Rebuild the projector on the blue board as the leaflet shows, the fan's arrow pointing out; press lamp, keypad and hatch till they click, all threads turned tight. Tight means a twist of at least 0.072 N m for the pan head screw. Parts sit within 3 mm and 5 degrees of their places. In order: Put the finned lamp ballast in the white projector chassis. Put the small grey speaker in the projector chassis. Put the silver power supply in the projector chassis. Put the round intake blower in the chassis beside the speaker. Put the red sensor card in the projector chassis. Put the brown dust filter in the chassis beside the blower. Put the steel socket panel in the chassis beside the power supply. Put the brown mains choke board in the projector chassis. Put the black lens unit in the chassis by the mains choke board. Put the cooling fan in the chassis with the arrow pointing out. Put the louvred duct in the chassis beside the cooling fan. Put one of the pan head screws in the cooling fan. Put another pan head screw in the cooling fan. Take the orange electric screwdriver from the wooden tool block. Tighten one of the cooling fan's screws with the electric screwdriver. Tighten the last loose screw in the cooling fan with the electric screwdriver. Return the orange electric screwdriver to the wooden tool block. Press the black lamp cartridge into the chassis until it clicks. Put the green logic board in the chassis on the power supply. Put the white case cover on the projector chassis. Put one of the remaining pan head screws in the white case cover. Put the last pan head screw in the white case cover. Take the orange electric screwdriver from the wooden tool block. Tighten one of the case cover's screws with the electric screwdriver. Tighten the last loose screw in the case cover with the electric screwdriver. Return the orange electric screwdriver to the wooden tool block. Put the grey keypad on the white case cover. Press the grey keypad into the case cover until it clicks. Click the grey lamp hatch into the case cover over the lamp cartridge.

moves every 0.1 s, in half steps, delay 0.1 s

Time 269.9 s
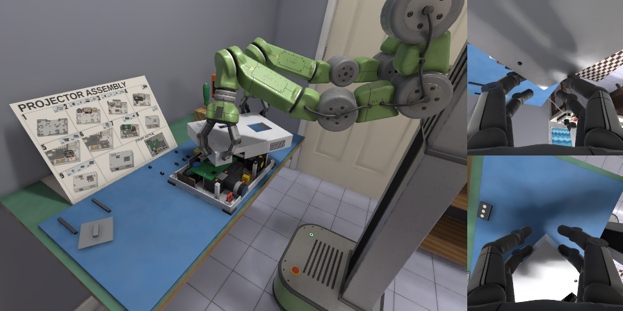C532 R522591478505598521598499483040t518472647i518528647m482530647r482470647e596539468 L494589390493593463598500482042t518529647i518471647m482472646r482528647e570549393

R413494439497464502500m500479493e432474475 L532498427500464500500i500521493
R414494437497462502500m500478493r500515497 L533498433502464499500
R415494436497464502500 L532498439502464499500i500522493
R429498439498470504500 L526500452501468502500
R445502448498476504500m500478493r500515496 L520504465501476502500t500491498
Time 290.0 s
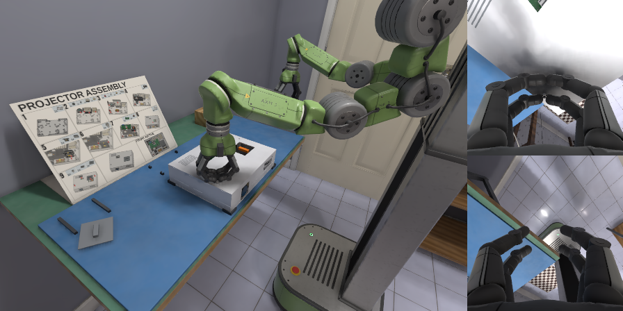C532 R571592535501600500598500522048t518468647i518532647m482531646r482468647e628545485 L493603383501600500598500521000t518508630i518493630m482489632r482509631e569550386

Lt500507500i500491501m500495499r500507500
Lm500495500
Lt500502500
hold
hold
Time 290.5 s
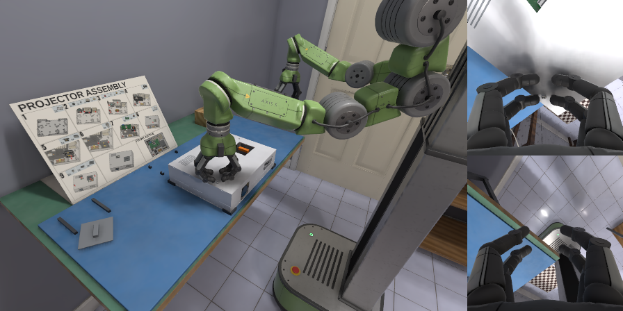C532 R571592535501600500598500522048t518468647i518532647m482531646r482468647e628545485 L493603383501600500598500521016t518516631i518484630m482484631r482516631e569551386

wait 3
L502494499
L502486499
L503476501
L503474501
L502478499
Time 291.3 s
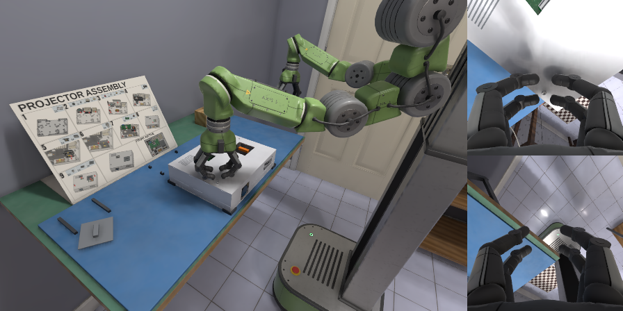C532 R571592535501600500598500522048t518468647i518532647m482531646r482468647e628545485 L493599383500600500598500521016t518516631i518484630m482484631r482516631e569549386

L502486499
hold
hold
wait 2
L498498516t500499500i500501500m500501500r500499500
L493498538501498502500
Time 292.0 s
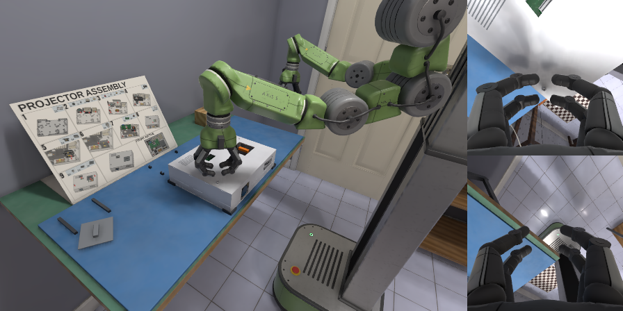C532 R571592535500600500598500522048t518468647i518532647m482531646r482468647e628545485 L493597384501600500598499521016t518516631i518484630m482484631r482516631e568548386

L487500568501494502500
L481502596500490500500
L477504612500488500500
L476504618501488502500
L476504618503490501500
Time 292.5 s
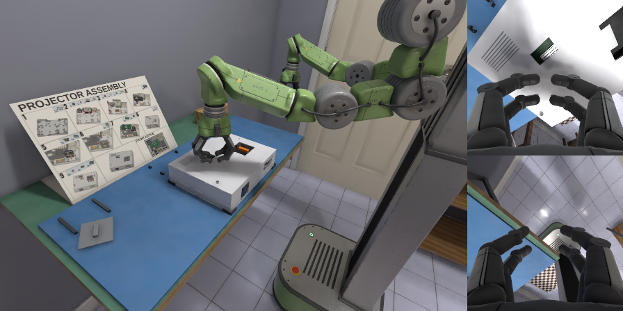C532 R571592535501600500598500522048t518468647i518532647m482531646r482468647e628545485 L488598406500600499596500529014t518515631i518485630m482485631r482515631e562545393

L476502618503490501500
L476502618501488502500
L476502618501488502500
L477504620503488501500
L478508617504488502500
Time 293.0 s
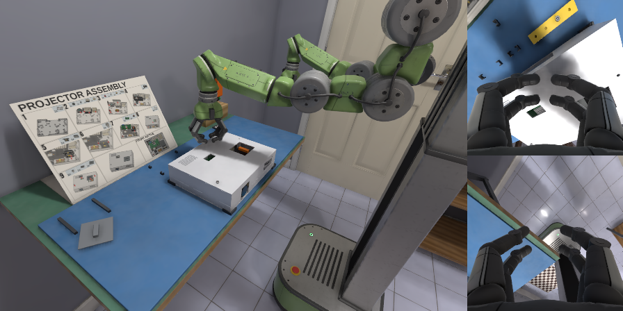C532 R571592535500600500598500522048t518468647i518532647m482531646r482468647e628545485 L480600442501600499592499540014t518515631i518485630m482485631r482515631e549539408

L479516607502490503500
L482526590502492503500
L489540560
L494550528
L498542508501498502500
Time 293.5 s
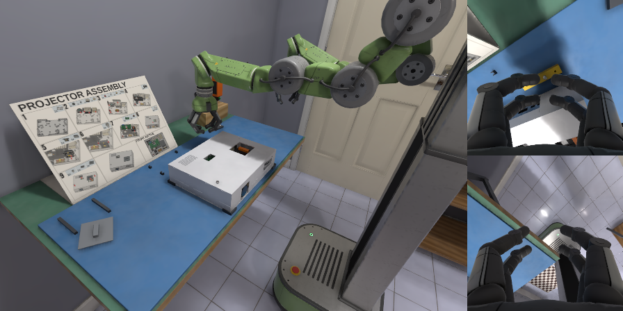C532 R571592535500600500597500522048t518468647i518532647m482531646r482468647e628545485 L476607462500600499589500545014t518515631i518485630m482485631r482515631e540536420

L500528500
L501514497
hold
hold
L501498497
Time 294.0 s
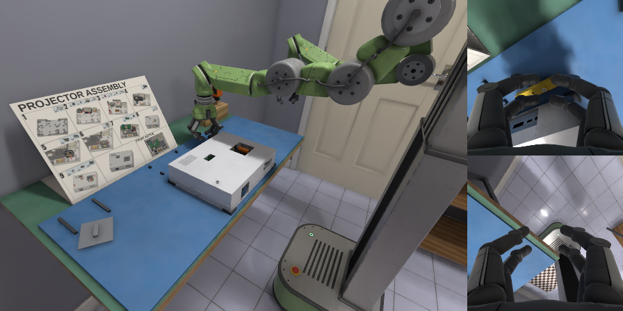C532 R571592535500600500598500522048t518468647i518532647m482531646r482468647e628545485 L476613462500600500589500546014t518515631i518485630m482485631r482515631e540537420

hold
hold
L501498497
hold
L501496497
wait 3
L502502499
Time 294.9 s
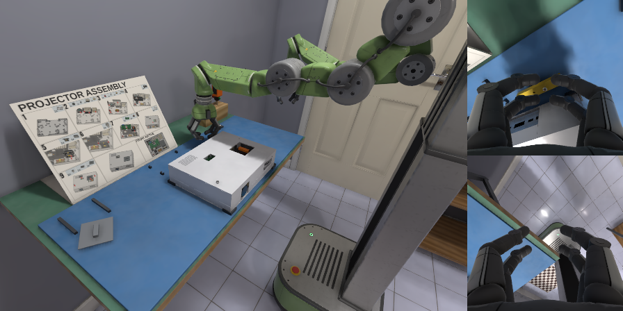C532 R571592535500600500598500522048t518468647i518532647m482531646r482468647e628545485 L476612462500600500589500546014t518515631i518485630m482485631r482515631e540537420

L502506499
L503512498502500499500
L503518498
L502518499
L502516499
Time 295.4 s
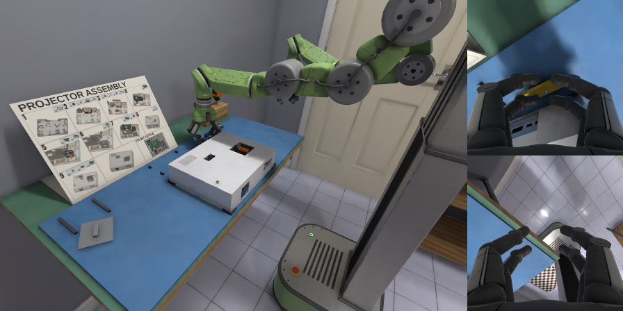C532 R571592535500600500598500522048t518468647i518532647m482531646r482468647e628545485 L476616462500600500589499546014t518515631i518485630m482485631r482515631e539538420

L502510499
L502506499
hold
hold
hold
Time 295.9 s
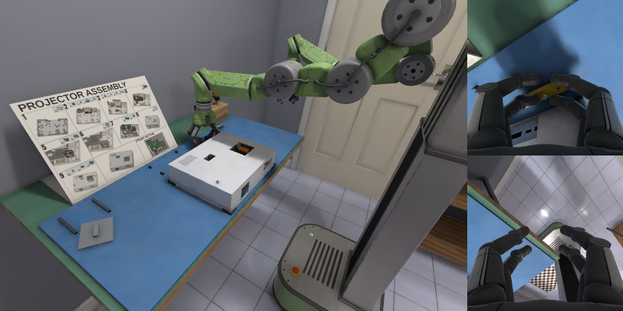C532 R571592535500600500598500522048t518468647i518532647m482531646r482468647e628545485 L476618462500600500589500546014t518515631i518485630m482485631r482515631e539539420

Lt500495500i500505500m500505500r500495500
hold
Lt500496500i500505500m500505500r500495500
Lt500496500i500505500m500505500r500495500e501508497
Li500505500m500505500r500495500
Lt500496500i500505500m500501500r500499500
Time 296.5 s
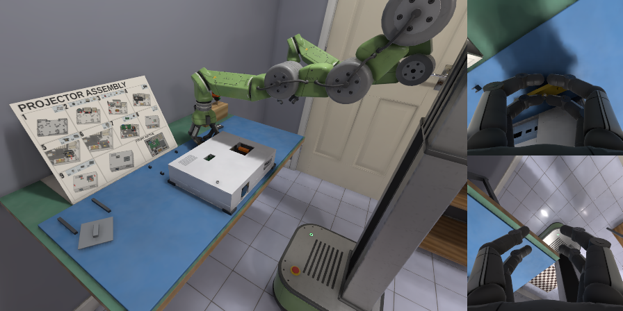C532 R571592535500600500598500522048t518468647i518532647m482531646r482468647e628545485 L476618462500600500589500546000t518508631i518492631m482490632r482510631e539540420

Lt500496500i500504500r500500499
Lt500500499i500501499m500504498r500496498
Li500501498r500496498
hold
hold
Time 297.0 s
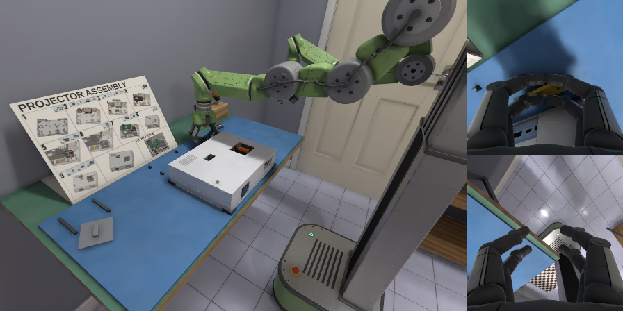C532 R571592535500600500598500522048t518468647i518532647m482531646r482468647e628545485 L476618462500600500589500546000t518508630i518494630m482490631r482510631e539540420

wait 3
L502498499
L502496499
L502494499
L502488499
L502482499
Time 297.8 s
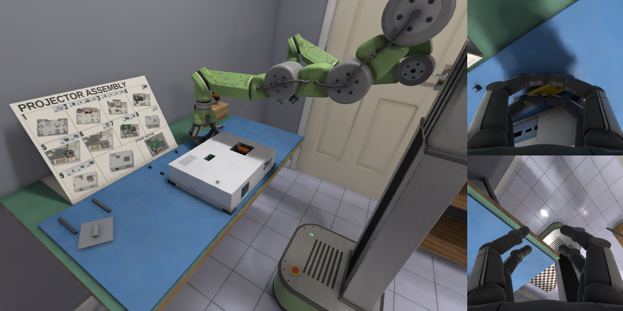C532 R571592535500600500598500522048t518468647i518532647m482531646r482468647e628545485 L476617462500600500589499546000t518508630i518494630m482490632r482510631e539539420

L502478496
L502478496
L502482499
L502490499
hold
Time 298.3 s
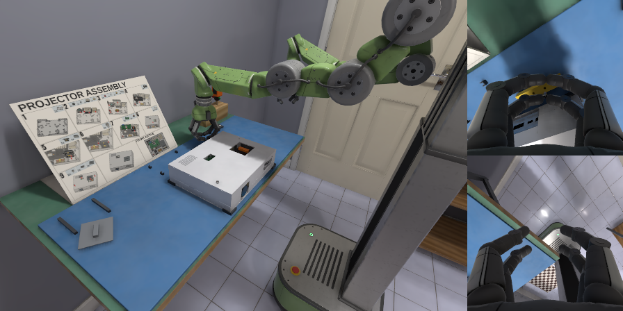C532 R571592535500600500598500522048t518468647i518532647m482531646r482468647e628545485 L476613462500600501589500546000t518508630i518494630m482490632r482510631e540538420

L502498499
hold
hold
hold
L503486498
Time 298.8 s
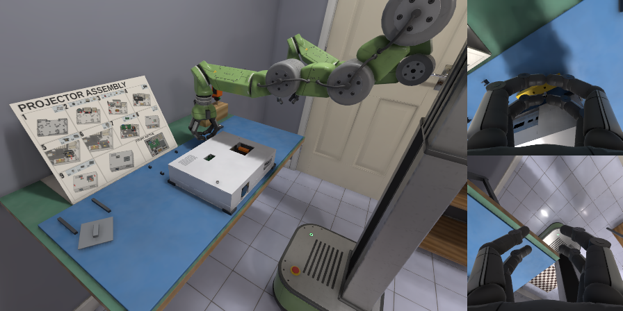C532 R571592535500600500598500522048t518468647i518532647m482531646r482468647e628545485 L476612462500600500589500546000t518508630i518494630m482490632r482510631e540538420

L505472497
L516454495500504500500e515498493
L531442489500506500500
L553448482500512500500
L572462475500516500500
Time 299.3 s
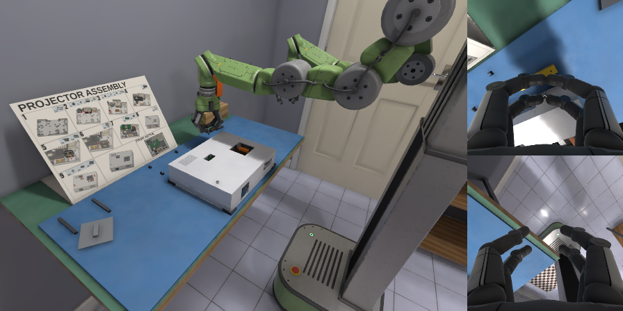C532 R571592535501600499598500522048t518468647i518532647m482531646r482468647e628545485 L484600459499600501592500540000t518508630i518494630m482490632r482509631e547538416

L587480472499518498500
L593492471498520497500
L592500469498520497500
L584500472499518498500e564518463
L564500480499514498500e546514472
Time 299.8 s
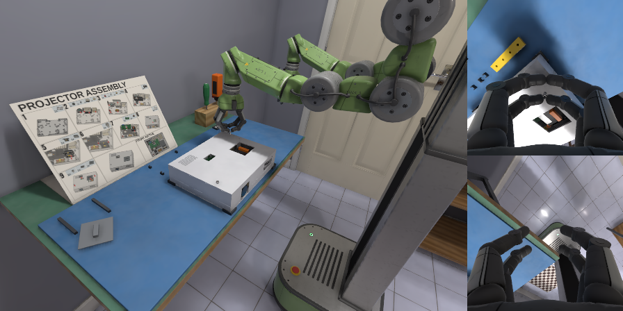C532 R571592535501600499598500522048t518468647i518532647m482531646r482468647e628545485 L505598453499600501597501525000t518508630i518494630m482490632r482509631e567543405

L542500487499508498500e526506485
L520500494498504497500e508500495
hold
hold
hold
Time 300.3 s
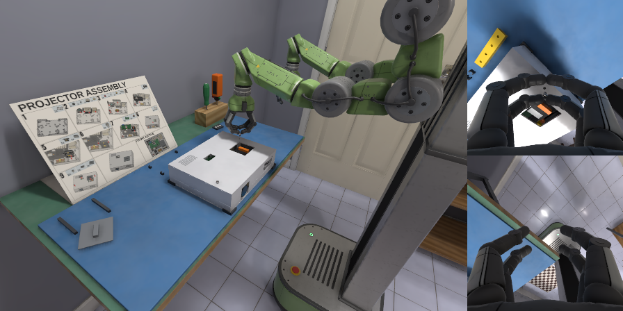C532 R571592535501600500598500522048t518468647i518532647m482531646r482468647e628545485 L510599451500600500598500521000t518508630i518494630m482490632r482509631e570544403

hold
L502502499
L500506500
L501508502
L501506502
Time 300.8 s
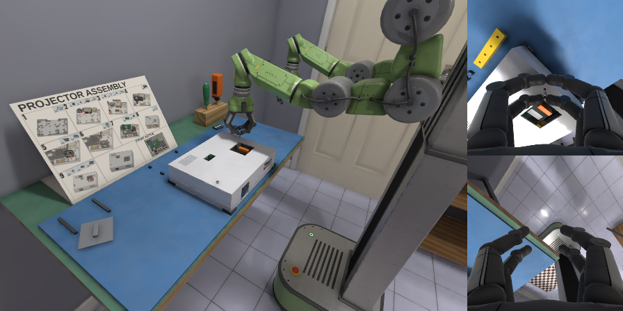C532 R571592535500600500598500522048t518468647i518532647m482531646r482468647e628545485 L510600451500600500598500521000t518508630i518494630m482490632r482509631e570545404

L500506500
L501504497
L501504497
L501502497
L502502496
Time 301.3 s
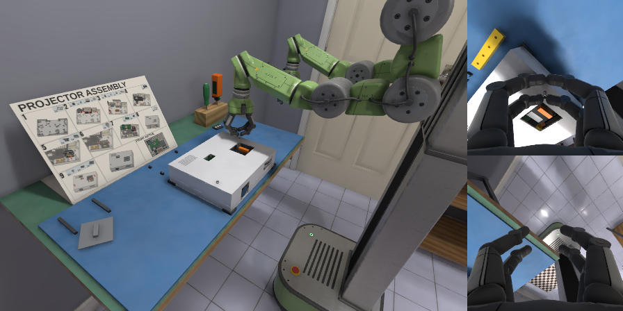C532 R571592535500600500598500522048t518468647i518532647m482531646r482468647e628545485 L510601451500600500598500521000t518508630i518494630m482490632r482509631e570545404

L502502496
L502504499
hold
L502502499501500502500
L502502499
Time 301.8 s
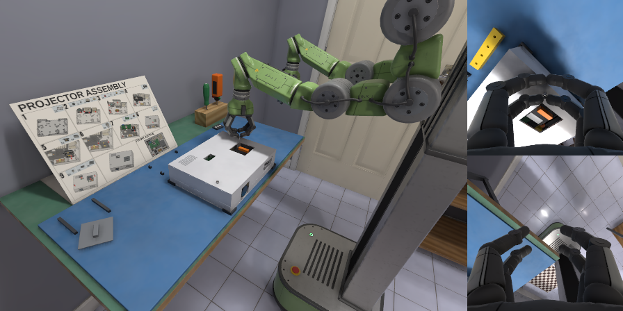C532 R571592535500600500598500522048t518468647i518532647m482531646r482468647e628545485 L510602451500600500598500521000t518508630i518494630m482490632r482509631e570546403

hold
L502500499
hold
hold
hold
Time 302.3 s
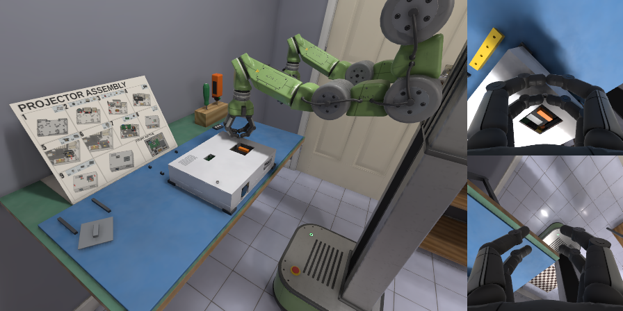C532 R571592535500600500598500522048t518468647i518532647m482531646r482468647e628545485 L510603451500600500598500521000t518508630i518494630m482491632r482510632e570546403

hold
Lt500502500i500498500m500501498r500499498
Lt500505501i500494501m500497499r500503499
Lt500507500i500491501m500494499r500506499
Lt500506500m500494500r500506500
hold
Li500498500
hold
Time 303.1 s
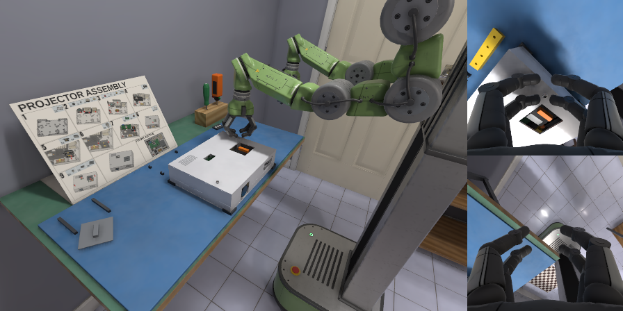C532 R571592535500600500598500522048t518468647i518532647m482531646r482468647e628545485 L510603451500600500598500521016t518516630i518484631m482484631r482516631e570546403

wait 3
L502496499
L502492499
L502482499
L501474497
L501476497
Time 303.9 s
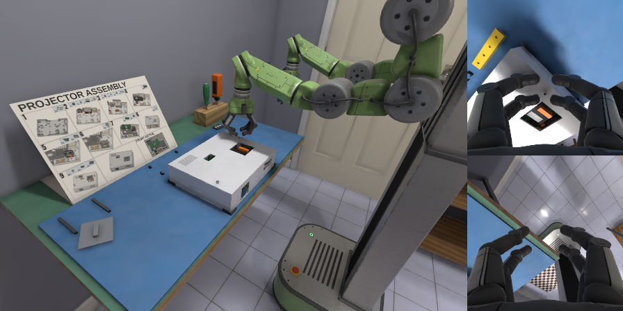C532 R571592535500600500598500522048t518468647i518532647m482531646r482468647e628545485 L510599451500600500598500521016t518516630i518484631m482484631r482516631e570545403

L502482499
L502490499
hold
hold
R502498499 L502496499
R502488499e499492498 L502488499e498492501
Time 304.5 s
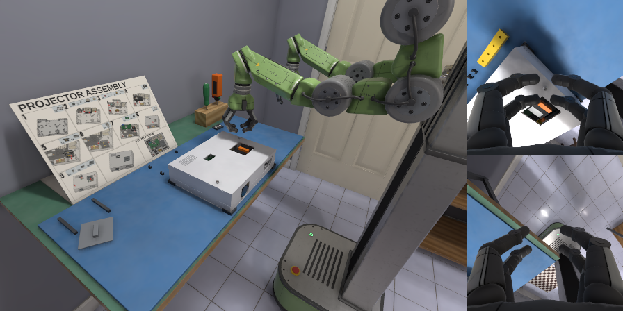C532 R571592535500600500598500522048t518468647i518532647m482531646r482468647e628545485 L510597451500600500598500521016t518516630i518484631m482484631r482516631e570543403

R502474499e498480501 L502474499e497478502
R502458499e498466501 L502458499e497466502
R502456499e498462501 L501454497e497462502
R502460499e500464500 L501460497e497462502
R502462499e500464500 L502464499e497464502
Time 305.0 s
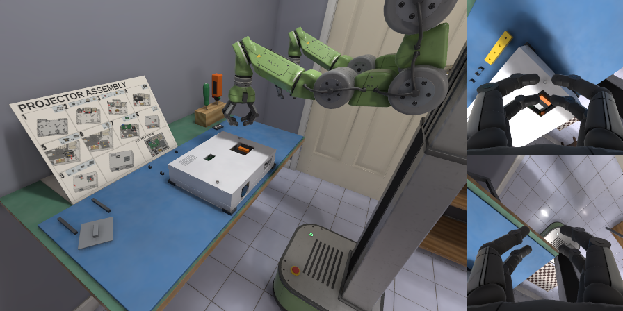C532 R571584535500600500598500522048t518468647i518532647m482531646r482468647e627537485 L510588451500600500598500521016t518516630i518484631m482484631r482516631e570535403

R502464499e500464500 L502464499e498464501
R501464497e500464500 L502464499e498464501
R501468497e500468500 L502470499e498466501
R502482499e501476497 L502482499e500476500
Re500492500
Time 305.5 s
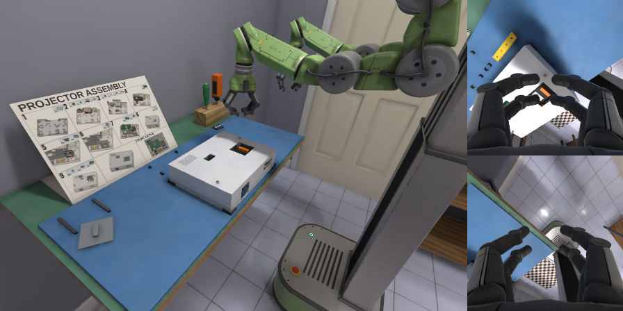C532 R571575535500600500598500522048t518468647i518532647m482531646r482468647e628528485 L510580451500600500598500521016t518516630i518484631m482484631r482516631e570526403

Re499500498 Le497498499
hold
hold
R489496498498510501500t500498500i500502500m500502500r500498500
R474492500496524500500t500494500i500506500m500507500r500494500
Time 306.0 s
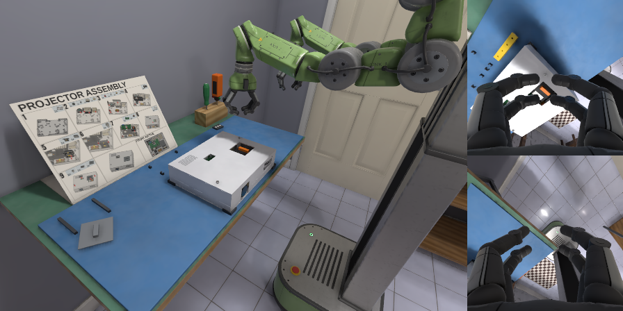C532 R570575535500600499598500519048t518468647i518532647m482532646r482468647e627528485 L510580451500600500598500521016t518516630i518484631m482484631r482516631e570526403

R450488504492544498500i500506500
R429484505488560500500
R415482505485570503500
R411482505484576505500
R411480505485578510500
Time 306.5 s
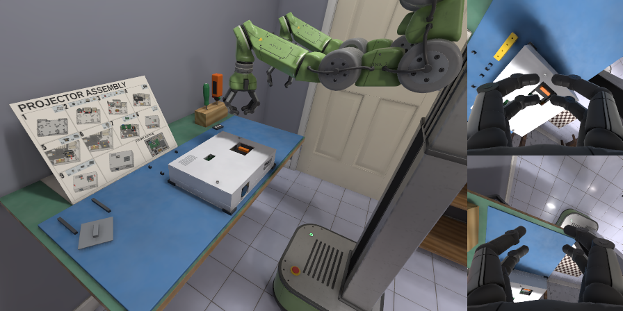C532 R554572536498599489596499472059t518462647i518538647m482538646r482463647e612526496 L510580451500600500598500521016t518516630i518484631m482484631r482516631e570526403

R414480503486578511500
R414478503489576512500
R414480503491576515500
R411480503492578517500
R413482502493578519500
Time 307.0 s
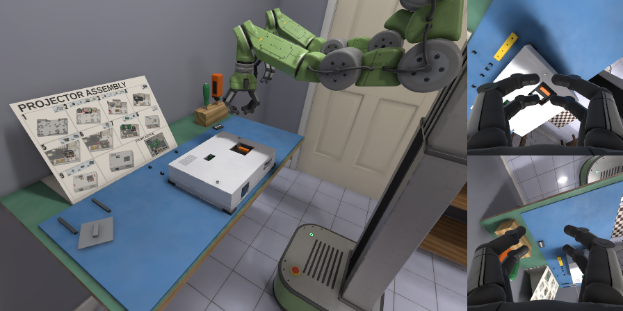C532 R529567537479597486554500416059t518462647i518538646m482538646r482462647e601529502 L510579451500600500598500521016t518516630i518484631m482484631r482516631e570526403

R412480500496578519500
R412482500499578520500
R410480501501578521500
R412482500503576519500
R418488498505572518500
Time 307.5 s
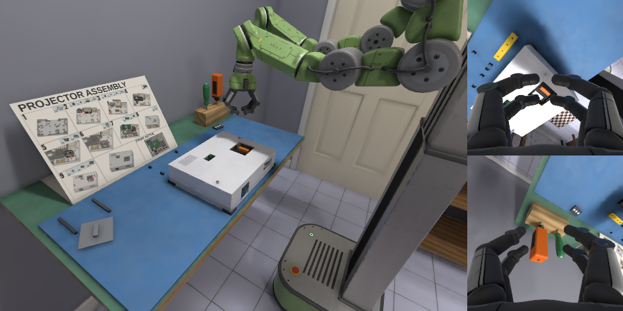C532 R502562539460591509479500402059t518462647i518538646m482538646r482462647e591529498 L510579451500600500598500521016t518516630i518484631m482484631r482516631e570526403

R427498497508564516500
R450516499508544512500
R473532499505524508500
R491534501503512505500
R500526500
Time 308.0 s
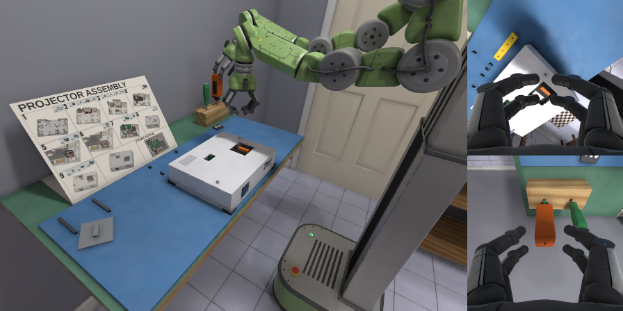C532 R490566539459587527446501416059t518462647i518538646m482538646r482462647e585528494 L510580451500600500598500521016t518516630i518484631m482484631r482516631e570526403

R504512500
hold
R502498499
hold
hold
R500502500
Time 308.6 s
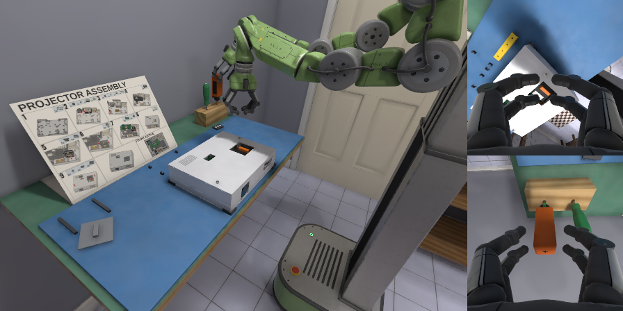C532 R490569540459587527445501416059t518462647i518538646m482538646r482462647e586529493 L510580451500600500598500521016t518516630i518484631m482484631r482516631e570526403

R498506501
R494516506
R491524508499498498500
R489530509
R485530510
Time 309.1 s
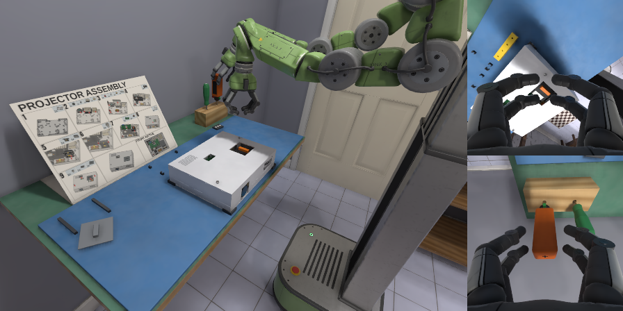C532 R487574541460588527446501416059t518462647i518538646m482538646r482462647e584527495 L510579451500600500598500521016t518516630i518484631m482484631r482516631e570526403

R487530509
R490526507
R494518506
R498512504
hold
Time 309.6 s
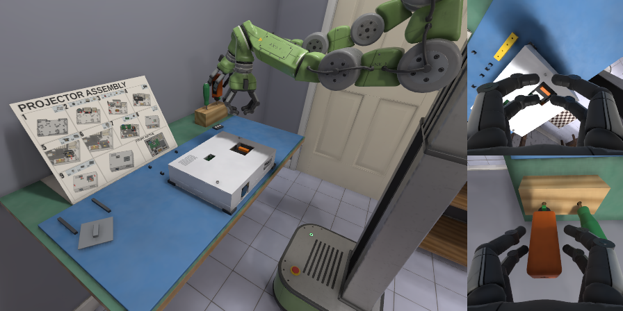C532 R484580543460588527446501416059t518462647i518538646m482538646r482462647e581524496 L510580451500600500598500521016t518516630i518484631m482484631r482516631e570526403

hold
hold
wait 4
Rt500506500i500494500m500494500r500506500
Rt500511500i500489500m500489500r500511500
Rt500512500i500488500m500488500r500512500
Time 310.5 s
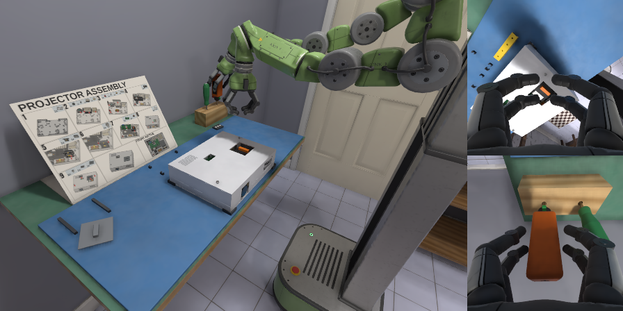C532 R484581543459587527446501416054t518466647i518535647m482536646r482465647e581524496 L510580451500600500598500521016t518516630i518484631m482484631r482516631e570526403

Rt500501500i500497500m500496500r500503500
Rt500508498i500489497m500489498r500512497
Rt500520493i500472490m500474491r500527490
Rt500530487i500459480m500460481r500541480
Rt500530487i500458479m500459479r500542479
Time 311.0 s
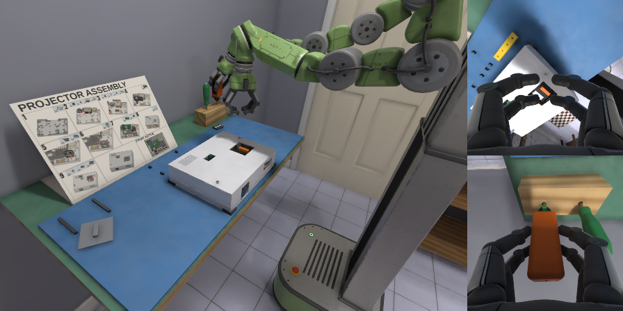C532 R484581543459587527446501416036t518474646i518526646m482526646r482474646e581524496 L510580451500600500598500521016t518516630i518484631m482484631r482516631e570526403

Rt500529487r500541479
Rt500526489i500462482m500463482r500537482
R503494498t500519493i500470488m500472489r500528489
R503490498
R503480498
R503468498t499521492i500467486m500469487r500531487
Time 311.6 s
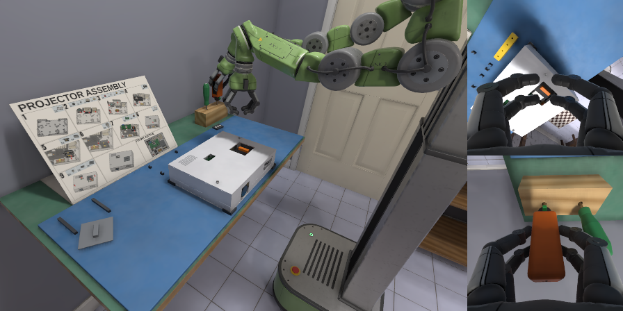C532 R484580543460588527446501416036t519475646i518527646m482526646r482475646e581524496 L510580451500600500598500521016t518516630i518484631m482484631r482516631e570526403

R503454498
R502438499t499524490i500464483m500465484r500535484
R503432501t500527488i500460480m500461481r500539481
R503434501t500528487i500458478m500460479r500540479
R503446498i500458479
